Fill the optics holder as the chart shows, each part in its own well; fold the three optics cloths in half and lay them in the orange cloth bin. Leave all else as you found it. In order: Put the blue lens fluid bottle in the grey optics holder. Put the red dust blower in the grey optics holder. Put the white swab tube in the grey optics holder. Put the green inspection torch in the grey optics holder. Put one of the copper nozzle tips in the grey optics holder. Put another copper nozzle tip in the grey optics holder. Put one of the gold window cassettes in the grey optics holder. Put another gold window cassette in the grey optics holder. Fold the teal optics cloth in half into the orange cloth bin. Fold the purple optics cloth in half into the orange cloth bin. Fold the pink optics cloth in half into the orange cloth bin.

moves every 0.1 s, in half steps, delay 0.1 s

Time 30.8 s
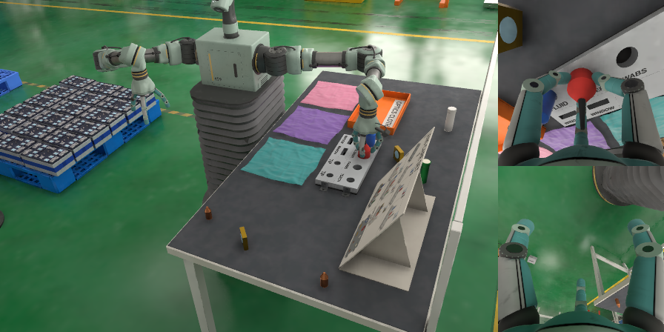C536 R380705645500600500589500454142t500418647i571541647m429541647e333666694 L587734588499600500454500411037t500527646i522487646m476487646e602674658

L500496502
hold
hold
hold
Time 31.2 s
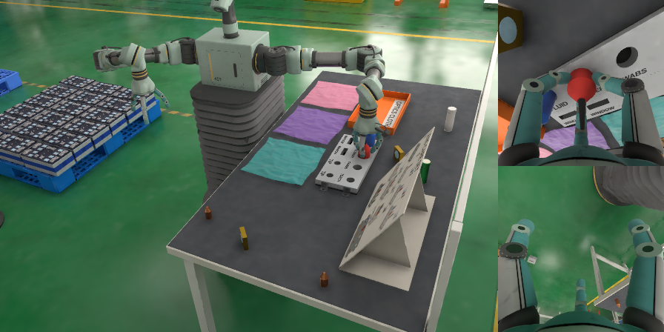C536 R380705645500600500589500454142t500418647i571541647m429541647e333666694 L587733588499600500454500411037t500527646i523488646m476487646e602674657

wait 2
Lt500494498i493504498m507504498
Lt500499500i499501500m501501500
Lt500501500i501499500m499499500
Lt500503500i502499500m498499500
Lt500504500i503498500m497498500
Lt500506500i506497500m495497500
Lt500504500i505497500
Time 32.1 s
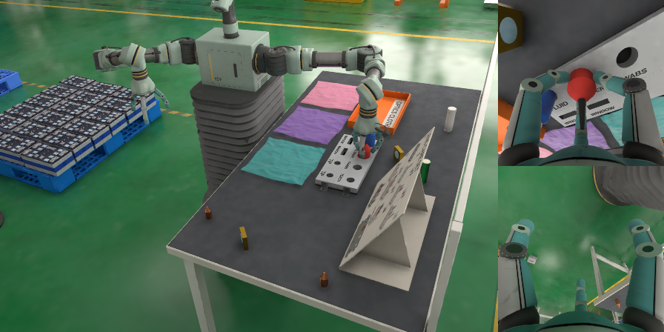C536 R380705645500600500589500454142t500418647i571541647m429541647e333666694 L587733588499600500454500411043t500530646i525486646m474485646e602673657

hold
Lt500501500i502498500
Li501499500
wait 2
L498484504t500505500i504497500m496497500
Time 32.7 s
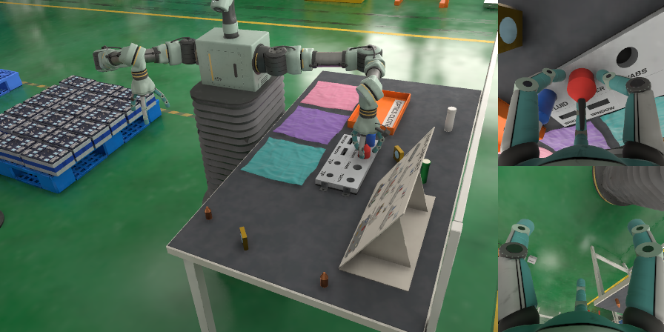C536 R380705645500600500589500454142t500418647i571541647m429541647e333666694 L587734588499600500454500411054t500535646i530483647m470483647e602673657

L498470504
L500448504
L500430502i502499500
L500410502
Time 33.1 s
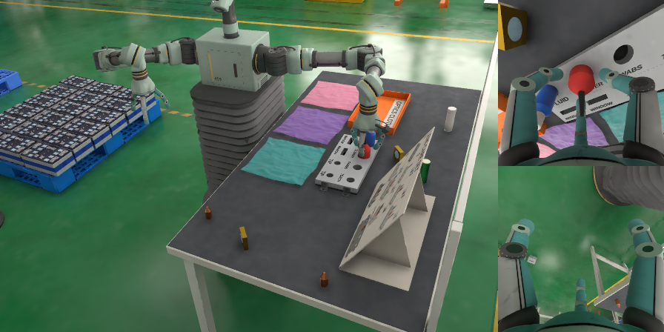C536 R380705645500600500589500454142t500418647i571541647m429541647e333666694 L587727589499600500454500411063t500540646i534480647m466480647e602672658

L502394504
L512388510500502500500e496474494
L526394518500506498500e498472502
L552418530500514496500
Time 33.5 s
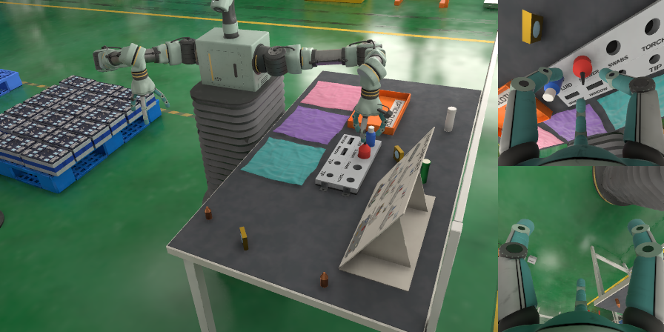C536 R380705645500600500589500454142t500418647i571541647m429541647e333666694 L588711589500600500453500412063t500540646i534480647m466480647e601668657

L576446543500522494500
L594472551502528492500
L602488555502530490500
L604496557502530490500
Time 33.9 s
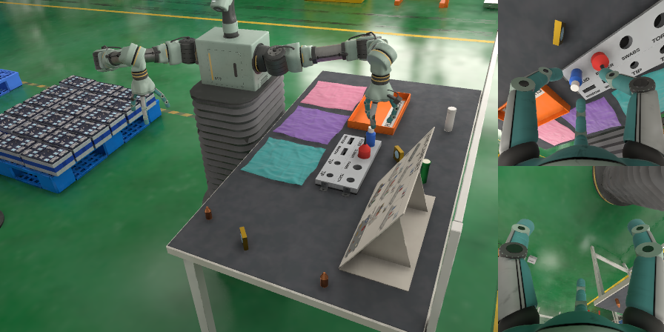C536 R380705645500600500589500454142t500418647i571541647m429541647e333666694 L601705596503600500442502419063t500540646i534480647m466480647e602662664

L604498557500528490500e504484552
L604500557500528490500e502486552
L606500557500528490500e502490544
L606500557502530490500e500490542
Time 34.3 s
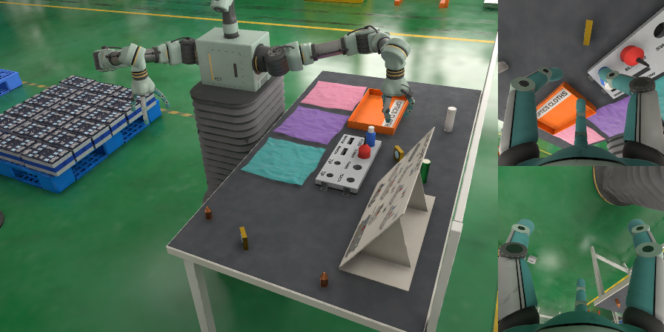C536 R380705645500600500589500454142t500418647i571541647m429541647e333666694 L618705604508600500430505429063t500540646i534480647m466480647e603660673

L606500557502530490500
L604500557502528490500
L604500557500528490500
L605498559500528490500
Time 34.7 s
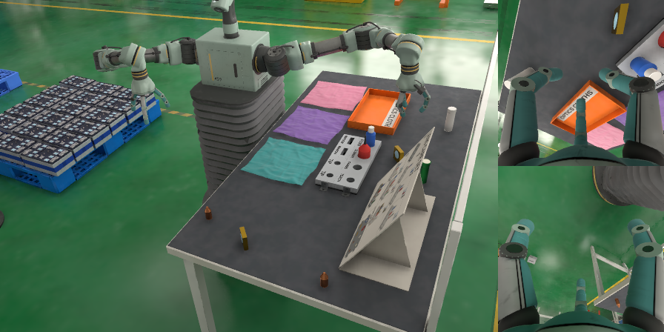C536 R380705645500600500589500454142t500418647i571541647m429541647e333666694 L635706613513599499420510441063t500540646i534480647m466480647e603658679

L605498559500530490500e502502516
L605498559502528490500
L606500557502528490500
L604500557502528490500
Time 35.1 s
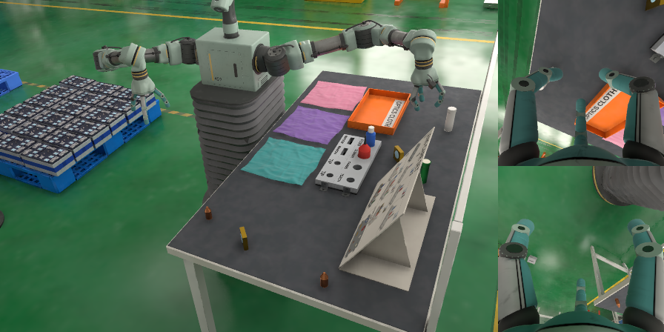C536 R380705645500600500589500454142t500418647i571541647m429541647e333666694 L652706621517598497412514454063t500540646i534480647m466480647e603658681

L604502557500530490500
L604506557500530490500
L600518553500530490500
L588542543502524492500
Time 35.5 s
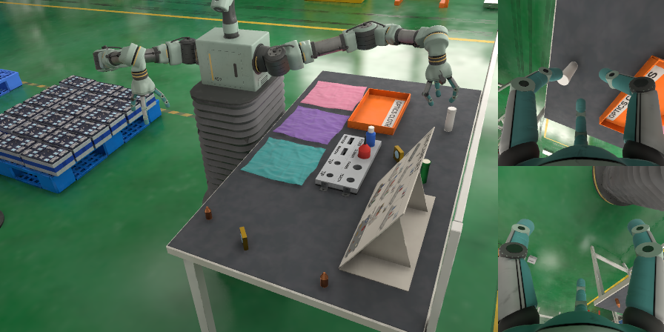C536 R380705645500600500589500454142t500418647i571541647m429541647e333666694 L667707628520598494407518467063t500540646i534480647m466480647e603659679

L570566529502516494500
L550580516
L532580506
L518568502
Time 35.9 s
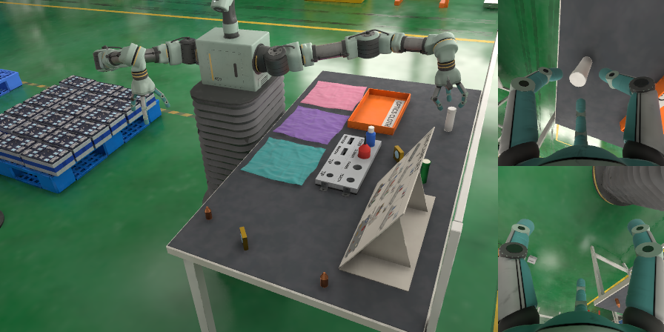C536 R380705645500600500589500454142t500418647i571541647m429541647e333666694 L678718633522597493405520475063t500540646i534480647m466480647e604665673

L510554500
L506538500
L504526500
L502514500
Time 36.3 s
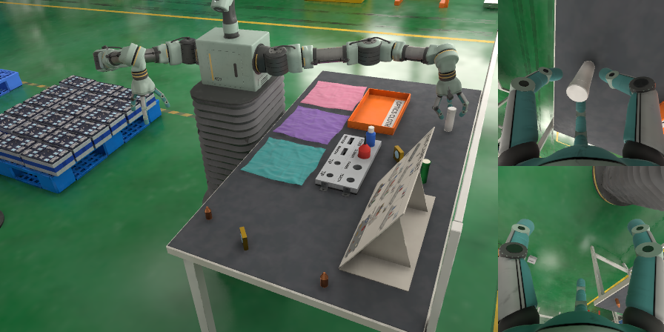C536 R380705645500600500589500454142t500418647i571541647m429541647e333666694 L680727632523597493405521475063t500540646i534480647m466480647e604671669

hold
hold
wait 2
Lt500495500i496503500m504503500
hold
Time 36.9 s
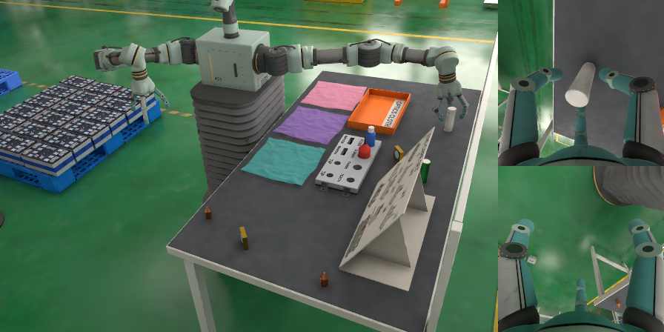C536 R380705645500600500589500454142t500418647i571541647m429541647e333666694 L680728632523597493405521475062t500539646i534480647m466480647e604672668

Li496503500m504503500
Lt500495500i495502500m504502500
Lt500495500i495502500m504502500
Li496502500m504502500
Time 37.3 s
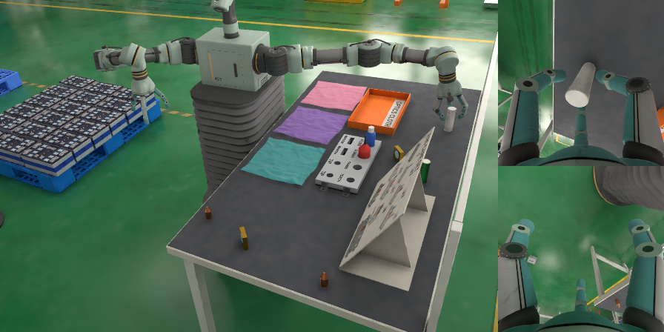C536 R380705645500600500589500454142t500418647i571541647m429541647e333666694 L680728632523597493405521475049t500532646i528484647m471484647e604672668

Lt500495500i496503500m504502500
Lt500496500i496503500m504502500
Lt500496500i496503500m504502500
Lt500496500i496502500m504502500
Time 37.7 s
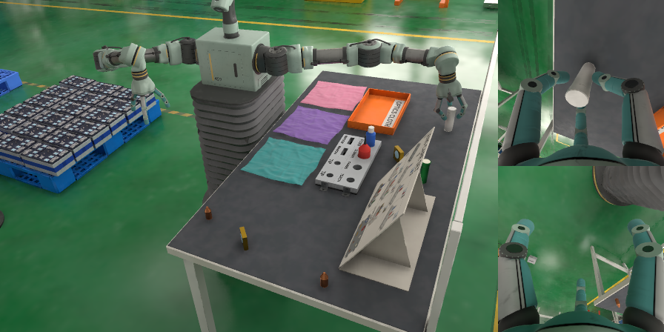C536 R380705645500600500589500454142t500418647i571541647m429541647e333666694 L680728632523597493405521475040t500527646i524486647m475486647e604672668

Lt500496500i495502500m504502500
Lt500496500i495502500m504502500
Lt500496500i496502500m504502500
Lt500496500i496503500m504503500
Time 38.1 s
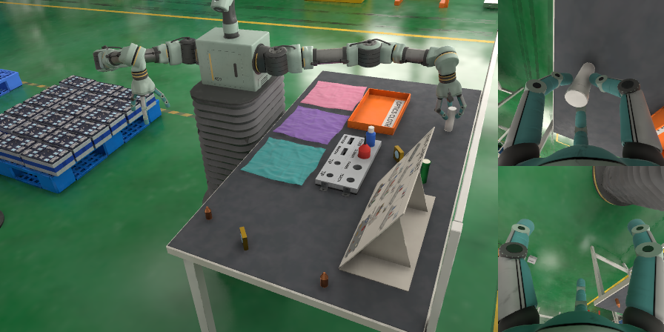C536 R380705645500600500589500454142t500418647i571541647m429541647e333666694 L680728632523597493405521475030t500523646i519489647m480488647e604672668

Lt500495500i496503500m504503500
Lt500498499i496503498m504502498
Lt500494497i491505495m509505495
Lt500490495i486508492m514508492
hold
